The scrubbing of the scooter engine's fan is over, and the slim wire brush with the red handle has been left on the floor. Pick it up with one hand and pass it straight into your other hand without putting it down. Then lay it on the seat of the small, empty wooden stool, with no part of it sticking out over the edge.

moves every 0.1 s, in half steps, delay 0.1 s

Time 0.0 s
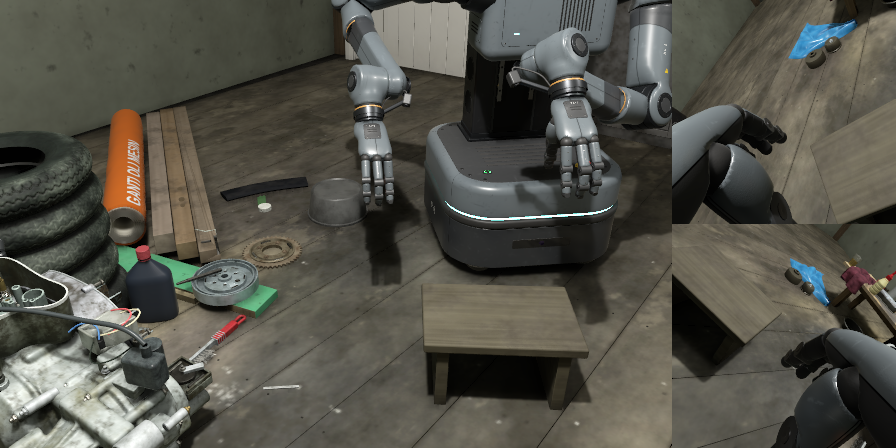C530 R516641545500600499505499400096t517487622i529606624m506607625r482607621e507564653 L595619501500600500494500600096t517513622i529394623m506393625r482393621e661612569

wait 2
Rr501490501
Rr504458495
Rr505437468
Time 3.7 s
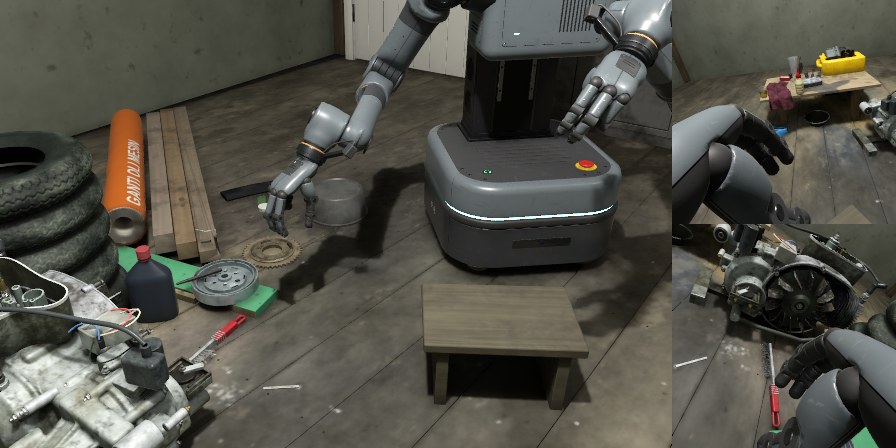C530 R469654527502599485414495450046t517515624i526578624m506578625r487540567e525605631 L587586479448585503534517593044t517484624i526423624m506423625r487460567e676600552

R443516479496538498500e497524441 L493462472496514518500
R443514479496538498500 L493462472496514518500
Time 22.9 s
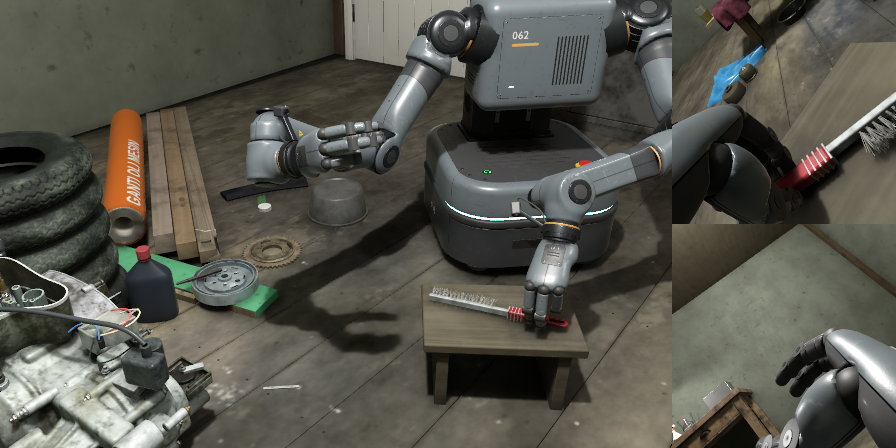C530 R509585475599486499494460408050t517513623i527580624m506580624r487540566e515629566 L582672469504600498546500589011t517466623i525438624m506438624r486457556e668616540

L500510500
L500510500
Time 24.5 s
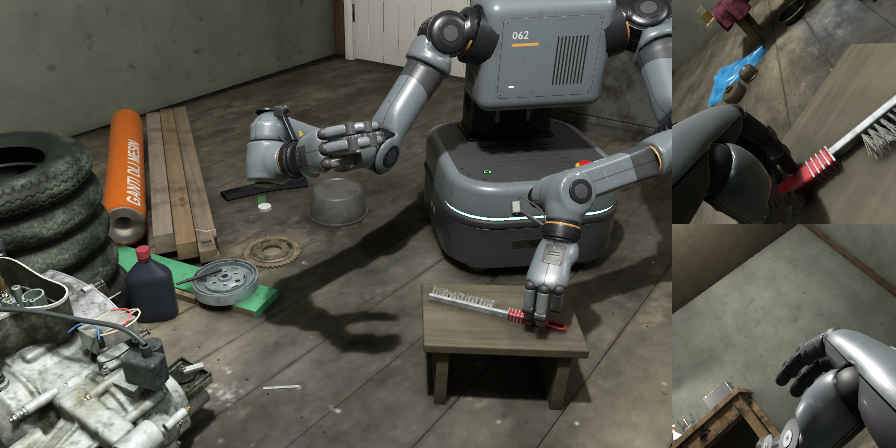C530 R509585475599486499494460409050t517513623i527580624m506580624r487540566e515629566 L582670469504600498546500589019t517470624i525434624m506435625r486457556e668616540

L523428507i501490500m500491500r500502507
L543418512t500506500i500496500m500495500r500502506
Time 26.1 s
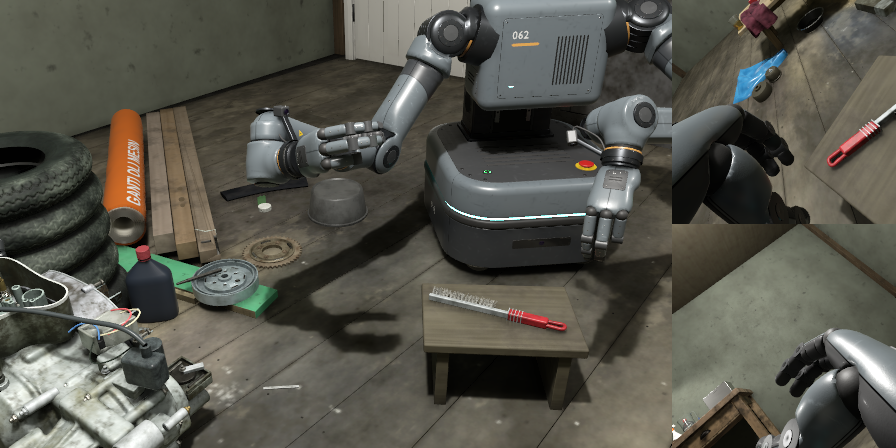C530 R509585475599486499494460409050t517513623i527580624m506580624r487540566e515629566 L606641477504600498546500589041t517483624i526424625m506424625r487460566e694609542

hold
hold
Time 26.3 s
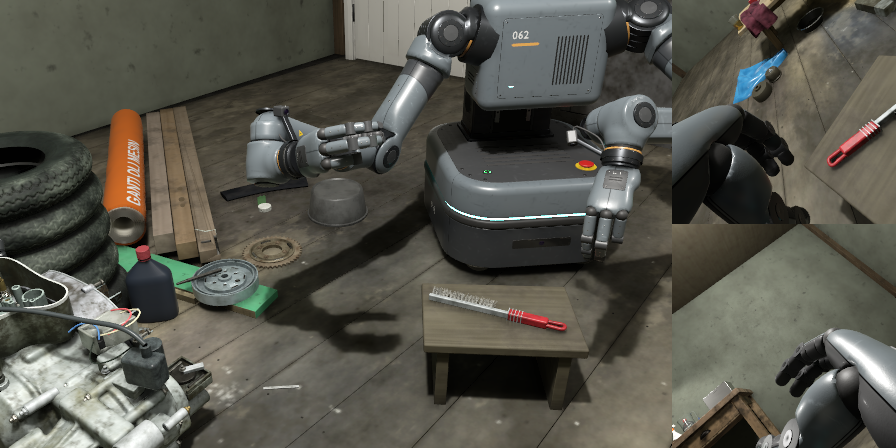C530 R509585475599486499494460409050t517513623i527580624m506580624r487540566e515629566 L606641477504600498546500589041t517483624i526424625m506424625r487460566e694609542

done
